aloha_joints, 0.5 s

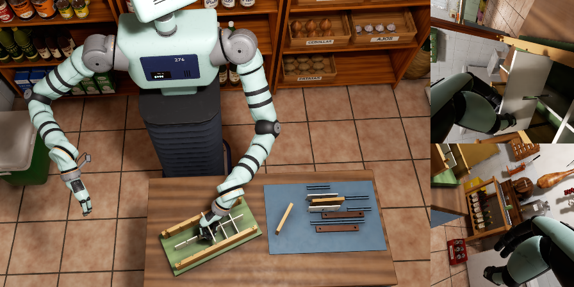R joints 11 62 -15 118 57 -57 17, 475 -321 202, 39 -16 -91, 79 56 24, 24, tips 13 21 105, 18 57 105, 3 57 105. L joints 36 23 -28 84 62 -68 -31, 564 106 120, 46 14 -88, -28 96 1, 0, tips 12 -33 105, 17 -45 105, 4 -45 105. Torso joints 400. Base. Camera 910 164 1487, -45 -2 -89, 4 100 -4
[0.632, 0.405, -0.492, 1.458, 1.079, -1.196, -0.549, 0.00, 0.012, -0.033, 0.105, 0.017, -0.045, 0.105, 0.004, -0.045, 0.105, 0.197, 1.074, -0.265, 2.053, 0.990, -0.992, 0.299, 0.30, 0.013, 0.021, 0.105, 0.018, 0.057, 0.105, 0.003, 0.057, 0.105, 0.400, 0.000, 0.000, 0.000]

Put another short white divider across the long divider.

[0.615, 0.388, -0.501, 1.399, 1.061, -1.125, -0.605, 0.00, 0.012, -0.042, 0.102, 0.017, -0.039, 0.103, 0.003, -0.041, 0.104, 0.197, 1.074, -0.265, 2.053, 0.990, -0.992, 0.299, 0.30, 0.012, 0.020, 0.105, 0.018, 0.057, 0.105, 0.004, 0.057, 0.105, 0.400, 0.000, 0.000, 0.000]
